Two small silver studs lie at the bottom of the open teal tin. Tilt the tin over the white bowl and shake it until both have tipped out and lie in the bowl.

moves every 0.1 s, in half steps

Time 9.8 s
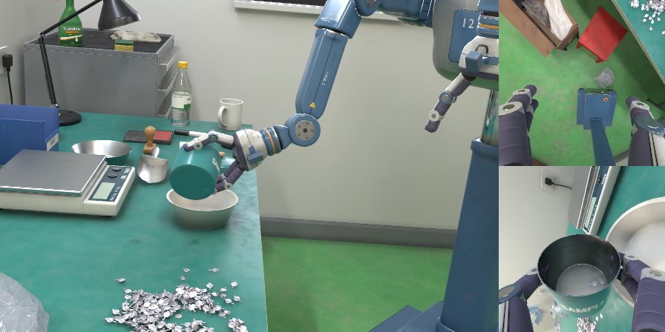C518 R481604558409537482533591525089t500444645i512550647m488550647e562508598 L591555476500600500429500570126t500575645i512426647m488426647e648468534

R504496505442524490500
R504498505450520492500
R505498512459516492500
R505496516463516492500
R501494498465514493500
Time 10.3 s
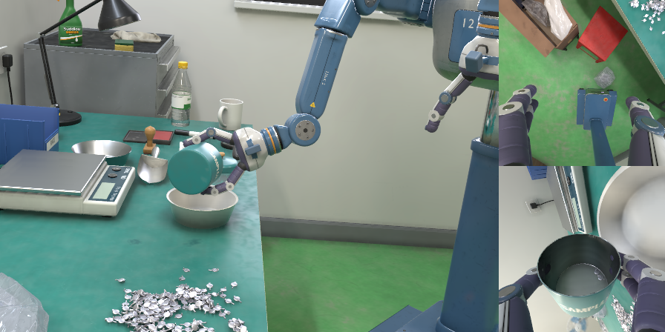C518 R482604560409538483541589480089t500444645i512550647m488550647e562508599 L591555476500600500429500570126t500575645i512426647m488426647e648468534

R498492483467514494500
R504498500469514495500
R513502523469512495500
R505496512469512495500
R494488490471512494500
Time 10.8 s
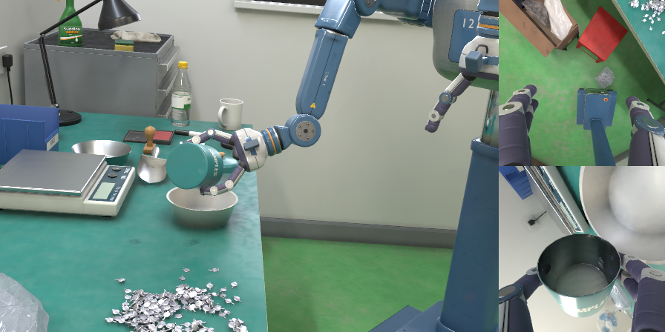C518 R481604558409537482541577451089t500444645i512550647m488550647e562508598 L591555476500600500429500570126t500575645i512426647m488426647e648468534

R501496498475510496500
R513506518477510497500
R507498513481508497500
R495486493484506496500
R497488494488506498500
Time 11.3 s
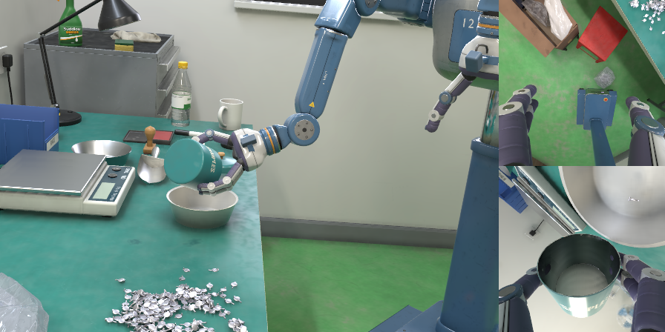C518 R481604557409537482539565435089t500444645i512550647m488550647e562508598 L591555476500600500429500570126t500575645i512426647m488426647e648468534

R506498505492504498500
R508502511
hold
hold
R504496505499500502500
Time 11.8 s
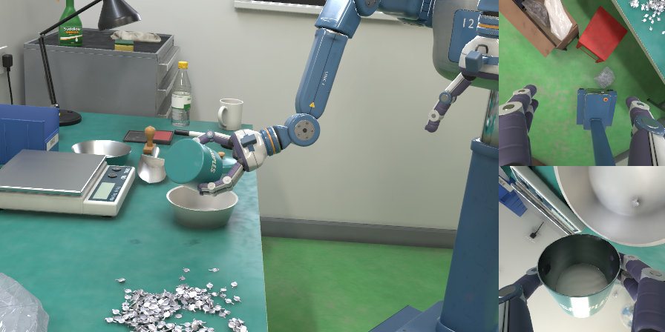C518 R481604558409538482539563433089t500444645i512550647m488550647e562508598 L591555476500600500429500570126t500575645i512426647m488426647e648468534

hold
hold
hold
hold
R503496506521492504500
R504496505543484509500
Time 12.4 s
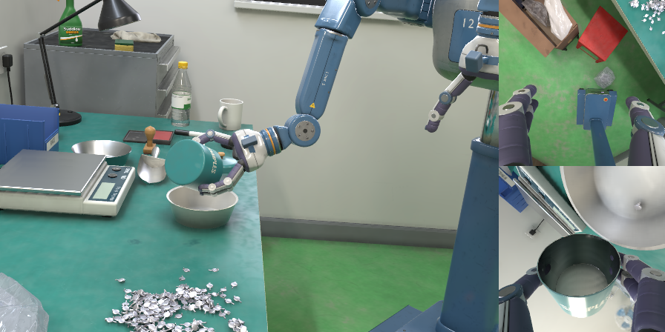C518 R481604558409537482540570441089t500444645i512550647m488550647e562508598 L591555476500600500429500570126t500575645i512426647m488426647e648468534

R504496505563476513500
R504496505578468516500
R502496505586464518500
R502496505588464517500
R504496505588466517500
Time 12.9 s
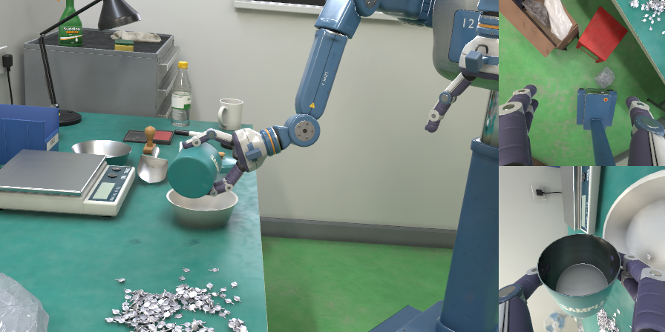C518 R481604558409537482537593507089t500444645i512550647m488550647e562509598 L591555476500600500429500570126t500575645i512426647m488426647e648468534

R505496503587466519500
R504496505588464517500
R504496505586466516500
R502496505576470515500
R503496511562474512500
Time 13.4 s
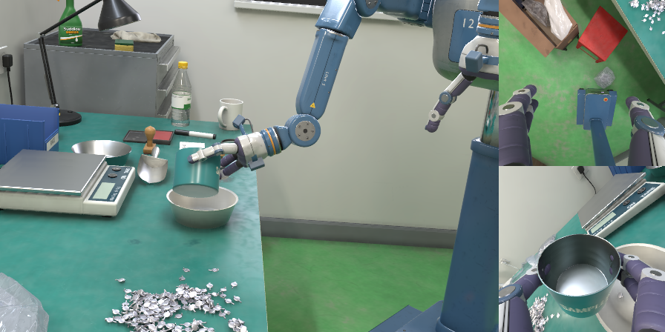C518 R481604558409537483508558581089t500444645i512550647m488550647e562509598 L591555476500600500429500570126t500575645i512426647m488426647e648468534

R502490539542486506500
R502482569529498501500
R501480593523506499500
R499482606523508499500
R499486610523506499500
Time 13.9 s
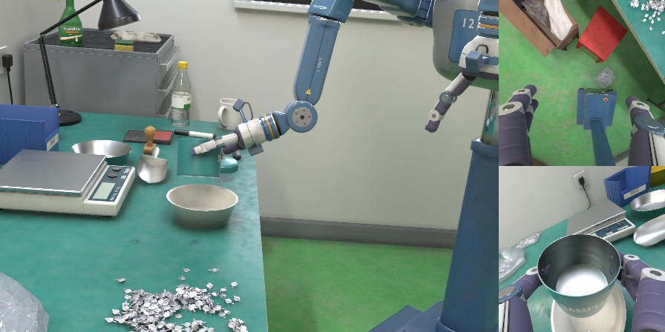C518 R481601579409541492507534594089t500444645i512550647m488550647e557501604 L591555476500600500429500570126t500575645i512426647m488426647e648468534

R499490610523506499500
R497498609525508500500
R497508609525508500500
R498520607525508500500
R499532601523506499500
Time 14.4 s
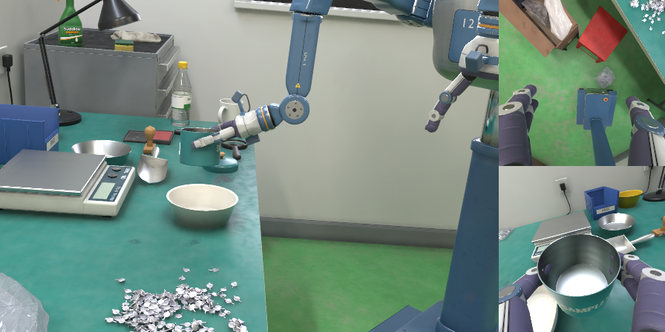C518 R480603603409542504512515598089t500444645i512550647m488550647e547498618 L591555476500600500429500570126t500575645i512426647m488426647e648468534

R500554590521506499500
R500570572516506499500
R501568546512504499500
R502558526507502499500
R503538511
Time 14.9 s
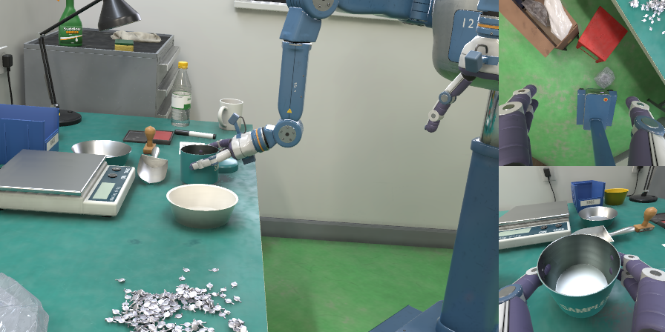C518 R479621620410542513515501599089t500444645i512550647m488550647e542514622 L591555476500600500429500570126t500575645i512426647m488426647e648468534

R504522505502500501500
R504508505
hold
hold
R503498504t500510501i500492500m500492500
Rt500501500i500500501m500500501
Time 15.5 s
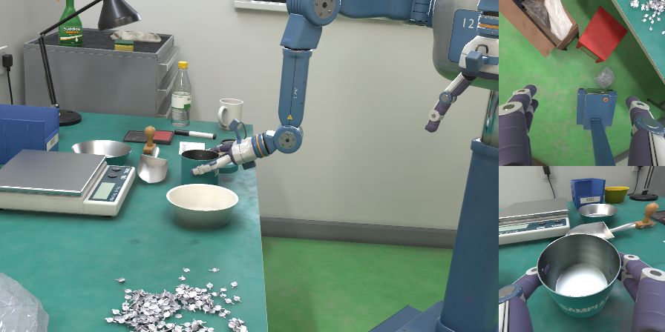C518 R480623619410542513515501599089t500444645i512550647m488550647e543518621 L591555476500600500429500570126t500575645i512426647m488426647e648468534

R505496503t500498500i500502500m500502500
Rt500496500i500504500m500504500
R504496505t500491500i500511500m500511500
R507496504t500481499i500522500m500522500
R514492503t500486500i500518500m500518500
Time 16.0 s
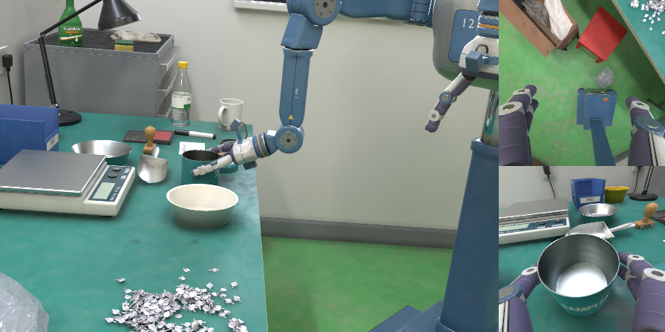C518 R480623619410542513515501599114t500432645i512564647m488563648e543517621 L591555476500600500429500570126t500575645i512426647m488426647e648468534

R522486500m500511499
R537478499
R551468497
R561456496
R565448493
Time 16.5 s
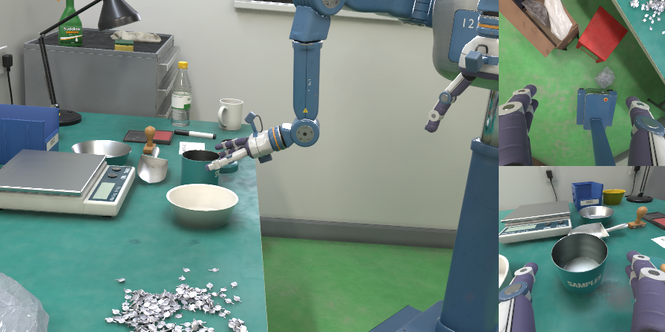C518 R491616618410542513515501599126t500425645i512574647m488574647e546510616 L591555476500600500429500570126t500575645i512426647m488426647e648468534

R564444495
R562440494
R549448496
R537458499
R521474502
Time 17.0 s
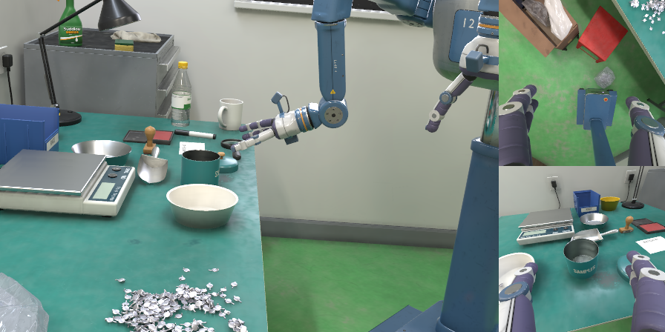C518 R505603616410542513515501599126t500425645i512574647m488574647e554497609 L591555476500600500429500570126t500575645i512426647m488426647e648468534

hold
hold
hold
hold
hold
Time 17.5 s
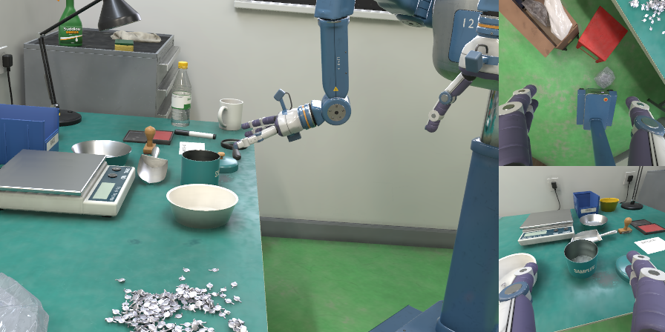C518 R505602616410542513515501599126t500425645i512574647m488574647e555496608 L591555476500600500429500570126t500575645i512426647m488426647e648468534

hold
hold
hold
hold
hold
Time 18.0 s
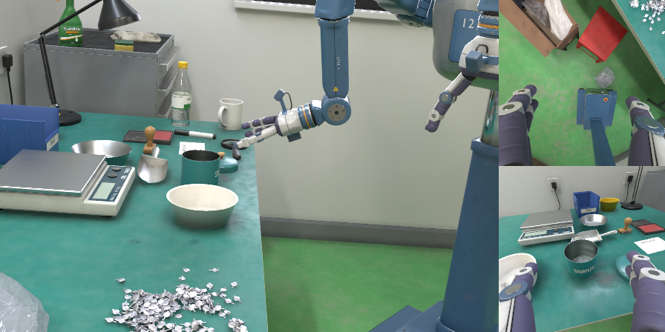C518 R505602616410542513515501599126t500425645i512574647m488574647e555496608 L591555476500600500429500570126t500575645i512426647m488426647e648468534

done
